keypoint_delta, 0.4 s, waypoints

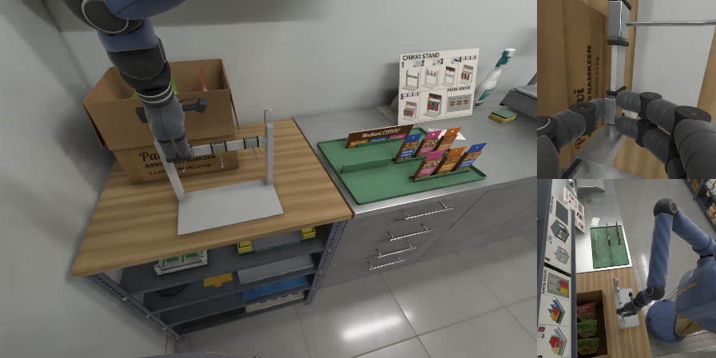R -220 350 459, -7 95 30, 23 31 -92, 8, tips 0 -33 177, 15 -2 170, -15 -2 170. Base. Camera 553, 0 70 72, 100 0 0

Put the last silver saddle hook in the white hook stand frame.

R499502500503503492499498507t500505499i500497499m500496498 B500500500
